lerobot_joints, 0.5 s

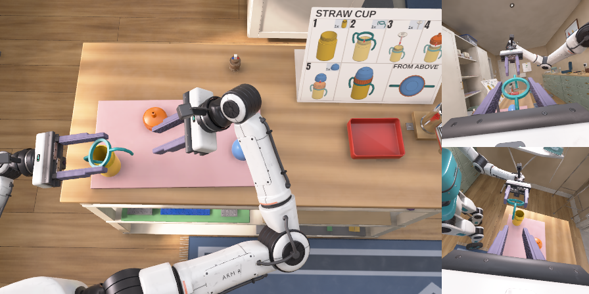R joints -25 75 56 104 121 -98 -57, 358 -396 286, 27 63 -73, 94 -32 6, 40. L joints 40 -11 -41 59 -58 68 -90, 398 -259 245, -34 -91 25, -94 34 -3, 71. Torso joints 359. Camera -8 -388 1177, 31 -14 -94, -39 -92 0
{"right_j1.pos": -25.2, "right_j2.pos": 74.9, "right_j3.pos": 55.5, "right_j4.pos": 103.7, "right_j5.pos": 121.3, "right_j6.pos": -98.2, "right_j7.pos": -57.1, "right_grip.pos": 31, "left_j1.pos": 40.3, "left_j2.pos": -11.1, "left_j3.pos": -41.3, "left_j4.pos": 59.3, "left_j5.pos": -58.4, "left_j6.pos": 68.3, "left_j7.pos": -90.2, "left_grip.pos": 56, "t1.pos": 359.3}

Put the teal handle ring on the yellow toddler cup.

{"right_j1.pos": -29.3, "right_j2.pos": 94.4, "right_j3.pos": 43.8, "right_j4.pos": 77.9, "right_j5.pos": 115.5, "right_j6.pos": -100.3, "right_j7.pos": -87.8, "right_grip.pos": 31, "left_j1.pos": 50.1, "left_j2.pos": -3.9, "left_j3.pos": -50.2, "left_j4.pos": 66.1, "left_j5.pos": -69.6, "left_j6.pos": 62.6, "left_j7.pos": -72.3, "left_grip.pos": 53, "t1.pos": 359.3}
